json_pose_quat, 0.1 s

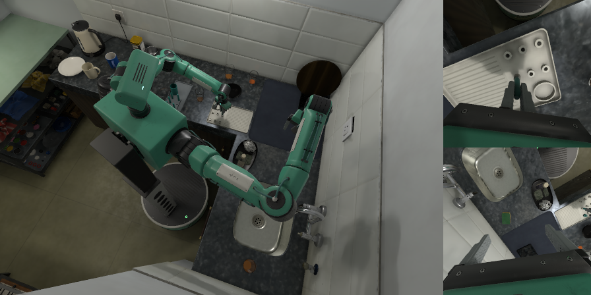R 428 -547 1362, 0 0 -100, 0 100 0, 110. L 569 -43 912, 1 -1 -100, 17 98 -1, 12. Base. Camera -169 -551 2223, 35 23 -91, 62 -79 4
{"right": {"position": [0.428, -0.547, 1.362], "rotation": [0.001, -0.001, -1.000, -0.001], "gripper": 0.110}, "left": {"position": [0.569, -0.043, 0.912], "rotation": [0.005, 0.087, 0.996, -0.003], "gripper": 0.012}, "base": [0.000, 0.000, 0.000]}

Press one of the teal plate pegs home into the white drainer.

{"left": {"position": [0.570, -0.044, 0.910], "rotation": [0.002, 0.087, 0.996, -0.004], "gripper": 0.000}}
